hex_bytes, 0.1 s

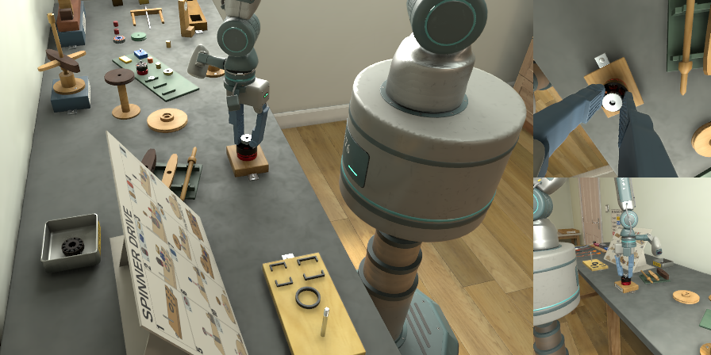R -45 635 912, 0 100 -1, -90 1 44, 27. Base. Camera 704, 1 64 77, 100 -2 0

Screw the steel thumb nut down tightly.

7DC7FE8017FE802A7DFFF800800800
